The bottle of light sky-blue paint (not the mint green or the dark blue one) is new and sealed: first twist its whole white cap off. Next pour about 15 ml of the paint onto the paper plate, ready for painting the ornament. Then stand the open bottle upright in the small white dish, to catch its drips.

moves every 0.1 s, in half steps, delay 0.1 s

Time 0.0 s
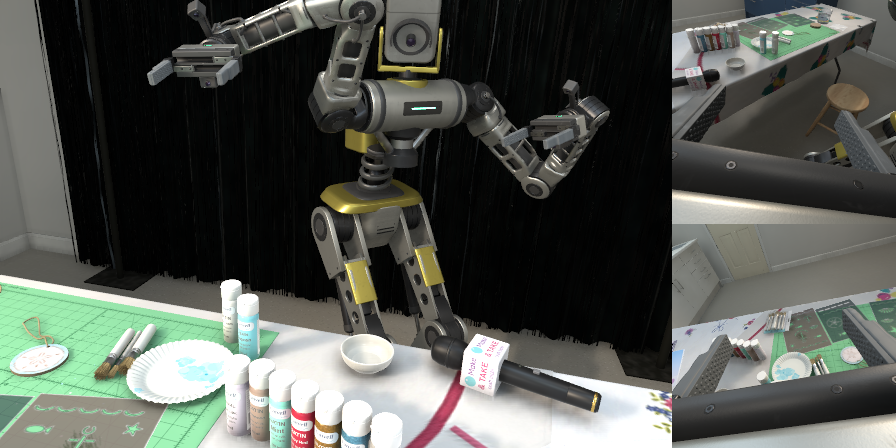C520 R438516468486525404401504515110e511480502 L604549526416527454456514589110e648588600

hold
Le512488514
Le530468531
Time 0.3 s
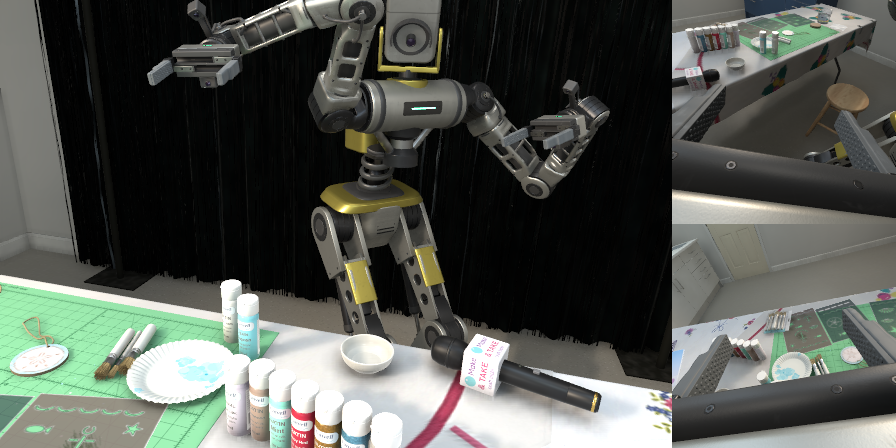C520 R438516468486525404401504515110e511480502 L604549526415527454456514589110e648588600

Le540454542
Le539450543
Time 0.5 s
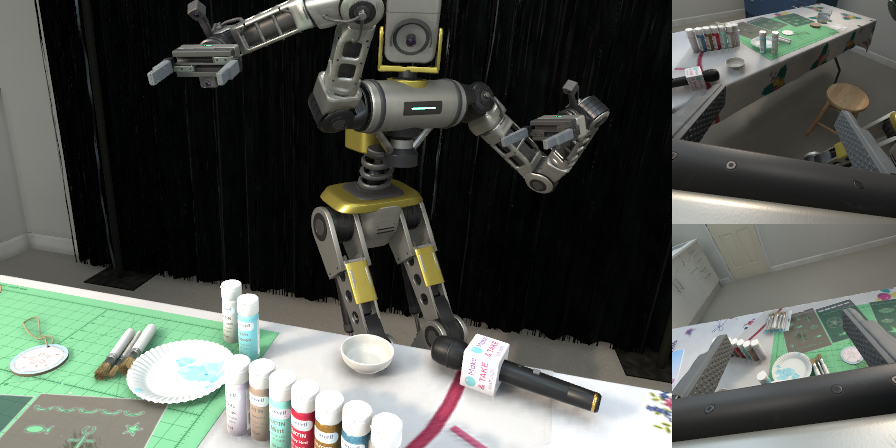C520 R438516468486525404401504515110e511480502 L604549526416527454456514589110e651585603

Le535446540
Le531446538
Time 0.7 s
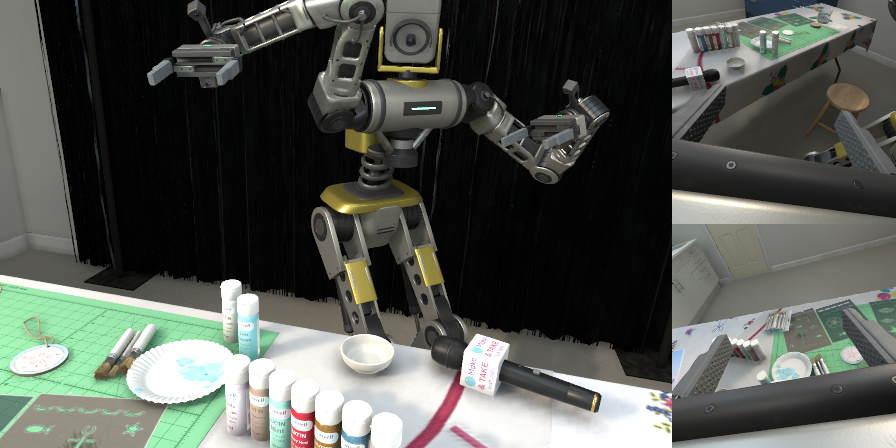C520 R438516468486525404401504515110e511480502 L604549526416527454456514589110e656579608

Le528446531
Le524446528
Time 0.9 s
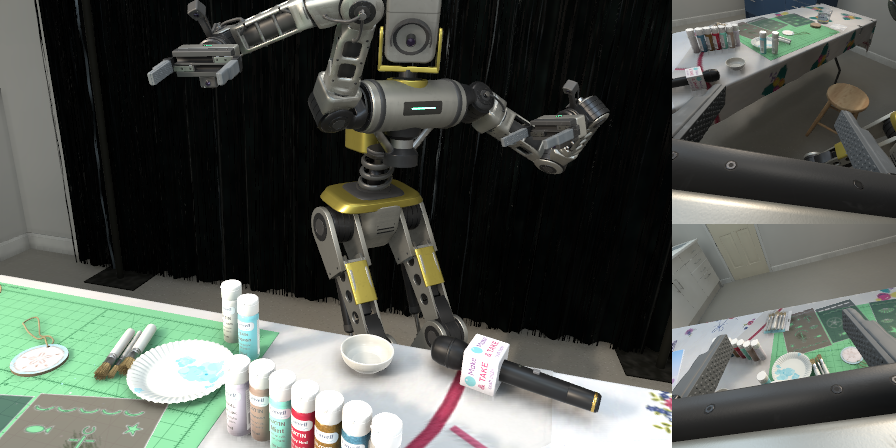C520 R438516468486525404401504515110e511480502 L604549526416527454456514589110e661570613

Le521446523
Le518448520
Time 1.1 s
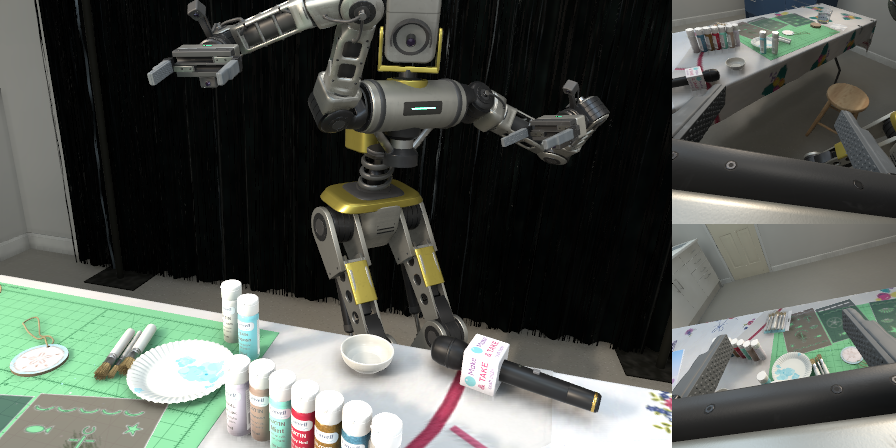C520 R438516468486525404401504515110e511480502 L604549526416527454456514589110e662567615

R501502497502500499460 L499500498500500500460e514456513
R506516490508500498460 L489506488500498500460e507482496
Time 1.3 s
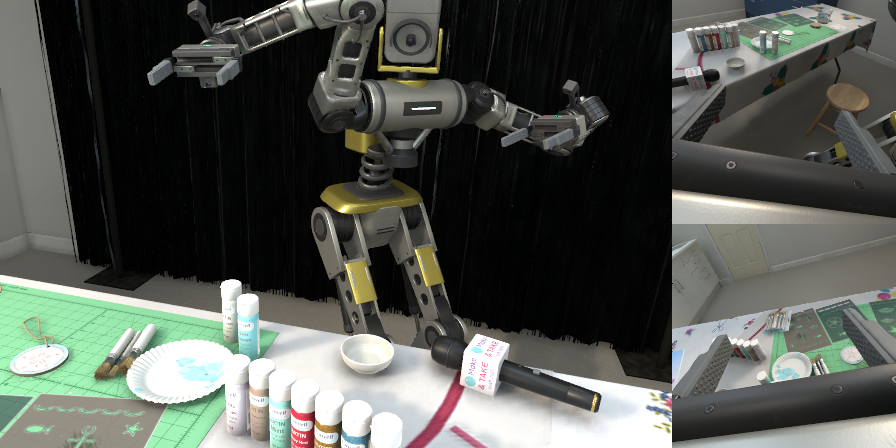C520 R438516468486525404401504515110e511480502 L604549526416527454456514589109e664561617

R514534479517500498460 L476512472501496502467e501510472
R527558461530500497478 L459522449502494504500e497528447
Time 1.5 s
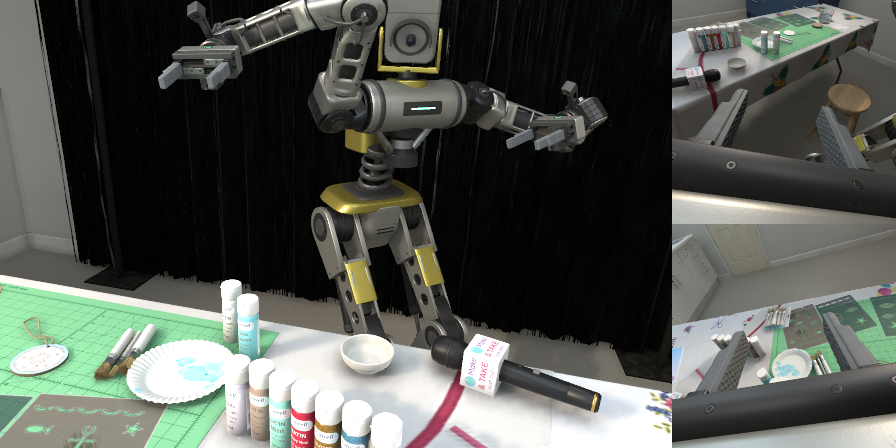C520 R439519467486529405401505516065e512481502 L602550524416527453455514588062e665559617

R537580446543498495500 L444528430500492504500
R542594439549498494500 L434532419500490504500
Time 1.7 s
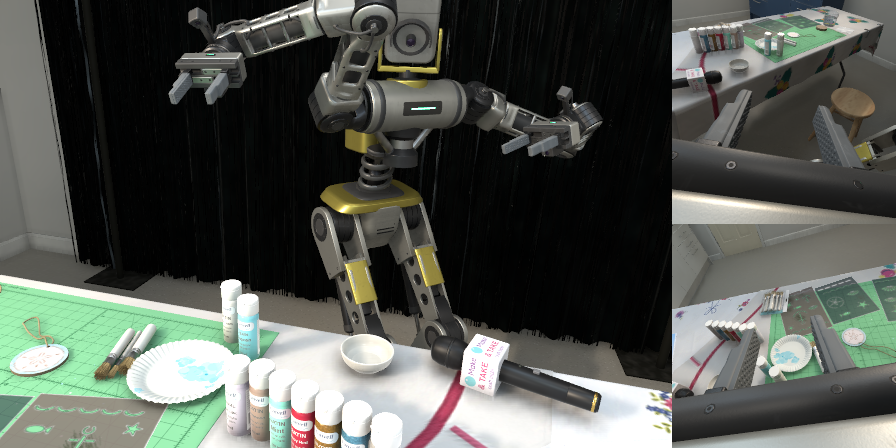C520 R442526462487542410401504516052e517485499 L597553518417526451453513587063e665561611

R542598439551500493500 L431534417502490504500
R542598439553500492500 L430536415502490504500
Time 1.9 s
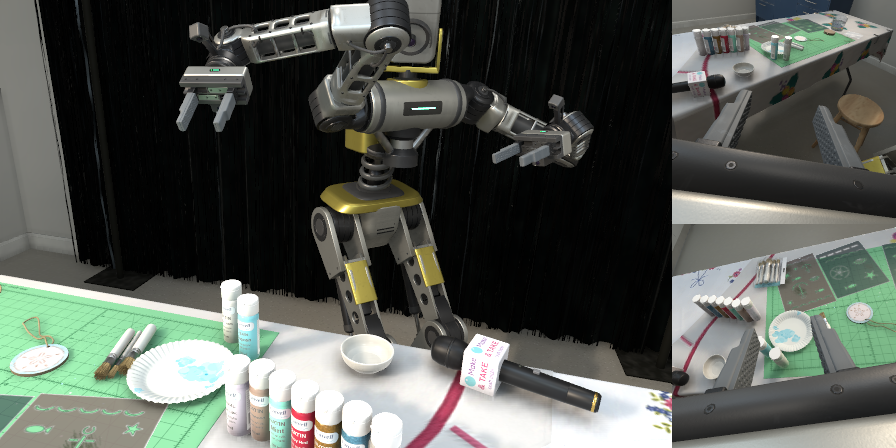C520 R447537455489558420401503516052e522492495 L590556509418525448450512586063e663566602

R545598440554500494500 L429536413502488504500
R546596442552498495500 L429536413501488506500
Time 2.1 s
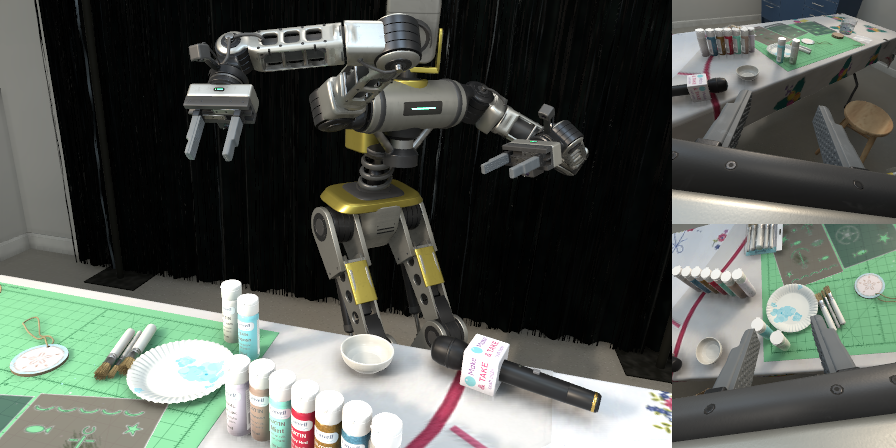C520 R451547448491574433401503516052e527500492 L582560499420524446447511584063e660569592

R544594442551498493500 L431536414501490506500
R542594443553500492500 L430536415502490504500
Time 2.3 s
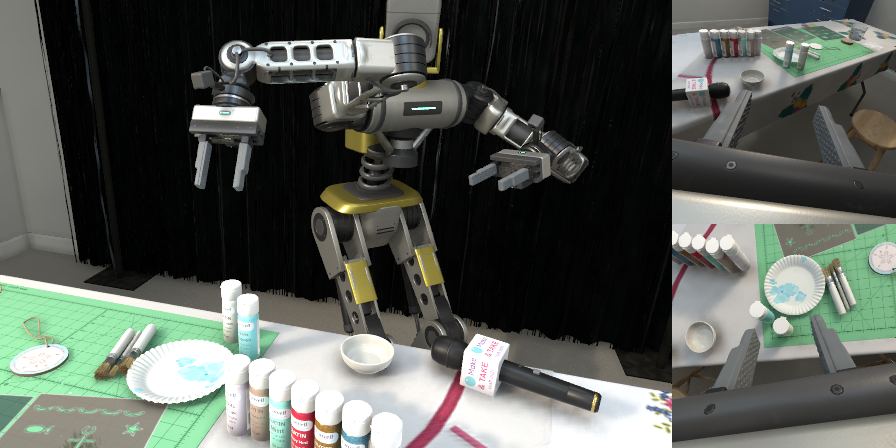C520 R457558442493586449401501516052e530507489 L574564490421522443443509582063e656572582

R542592443551500493500 L429536413502488504500
R543586445548500492500 L431536412500488504500
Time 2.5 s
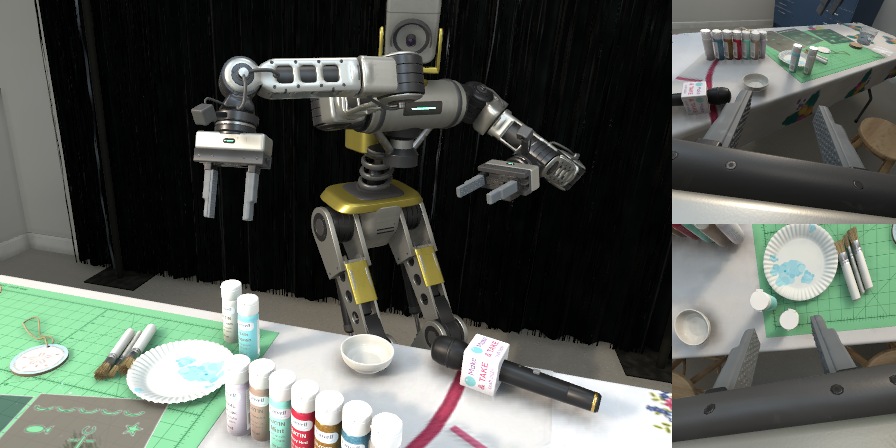C520 R461569435496595468401501516052e529514486 L566568481423522440440508580063e650574573

R541578449545500494500 L431538412501488506500
R529558462534500496500 L431538412503488505500
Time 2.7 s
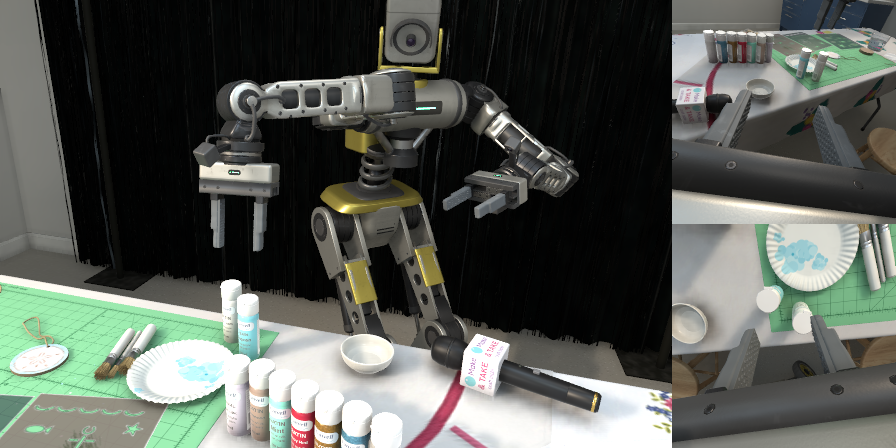C520 R466578430498599486401500516052e525521482 L558572471425520437437506577063e643576565

R521536475521500498500 L431536414503488505500
R510514488510500497500 L431536414502488504500
